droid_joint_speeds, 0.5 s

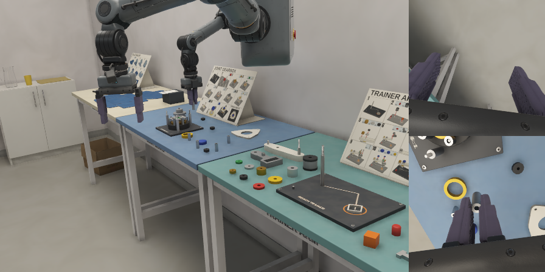R joints 95 54 -114 116 -70 -5 17, 408 -281 162, 0 0 -100, -73 -68 0, 13. L joints 2 113 -14 100 -74 21 17, 349 599 321, 0 0 -100, 99 13 0, 94. Torso joints 545. Base. Camera -178 1623 601, 26 -92 -30, -97 -25 -7

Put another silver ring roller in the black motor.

[-0.15, 0.02, -0.01, -0.64, 0.16, 0.13, -0.62, 1.00, 0.00, -0.01, -0.01, 0.00, 0.01, -0.01, 0.00, 0.00, 0.004, 0.000, 0.000, 0.000]
